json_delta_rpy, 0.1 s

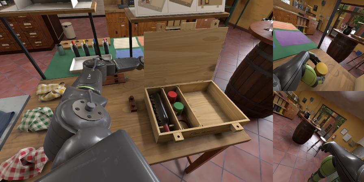R 405 -442 227, 41 4 -91, 90 11 41, 96, tips 15 -12 123, 21 106 124, 4 106 125, -13 107 122, -28 104 102. L 627 485 63, 52 -66 -54, -78 -62 0, 41, tips 14 -18 124, 24 -74 125, 6 -75 125, -10 -42 57, -22 -42 51. Base. Head 55 45. Camera 68 67 537, 41 58 -71, 82 -58 0

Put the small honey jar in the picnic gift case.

{"left": {"position": {"x": -3.2, "y": 2.6, "z": 4.1}, "grip": 0.27}}
